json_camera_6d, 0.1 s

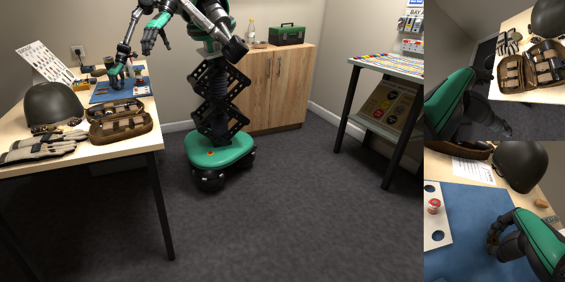R -537 -313 1436, 5 86 50, -50 45 -74, 18, tips 14 31 124, 23 62 125, 7 66 126, -10 43 56, -22 42 51. L -220 -367 989, 5 87 50, 69 -39 61, 96, tips 15 12 123, 21 -106 124, 4 -106 125, -12 -107 122, -28 -104 102. Base. Camera 1207, -5 -86 -51
{"right": {"position": [-0.537, -0.313, 1.436], "rotation": [0.863, 0.216, -0.457, -0.503, 0.454, -0.736], "gripper": 0.018, "thumb": [0.014, 0.031, 0.124], "index": [0.023, 0.062, 0.125], "middle": [0.007, 0.066, 0.126], "ring": [-0.010, 0.043, 0.056], "little": [-0.022, 0.042, 0.051]}, "left": {"position": [-0.220, -0.367, 0.989], "rotation": [-0.726, -0.311, 0.613, 0.686, -0.393, 0.613], "gripper": 0.096, "thumb": [0.015, 0.012, 0.123], "index": [0.021, -0.106, 0.124], "middle": [0.004, -0.106, 0.125], "ring": [-0.012, -0.107, 0.122], "little": [-0.028, -0.104, 0.102]}, "base": [0.000, 0.000, 0.000]}

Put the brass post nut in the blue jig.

{"right": {"position": [-0.536, -0.314, 1.436], "rotation": [0.867, 0.212, -0.451, -0.496, 0.455, -0.739], "gripper": 0.019, "thumb": [0.014, 0.030, 0.124], "index": [0.023, 0.063, 0.125], "middle": [0.007, 0.067, 0.126], "ring": [-0.010, 0.043, 0.056], "little": [-0.022, 0.042, 0.051]}, "left": {"position": [-0.220, -0.367, 0.989], "rotation": [-0.726, -0.311, 0.613, 0.686, -0.393, 0.612], "gripper": 0.096, "thumb": [0.015, 0.012, 0.123], "index": [0.021, -0.106, 0.124], "middle": [0.004, -0.106, 0.125], "ring": [-0.012, -0.107, 0.122], "little": [-0.028, -0.104, 0.102]}, "base": [0.000, 0.000, 0.000]}
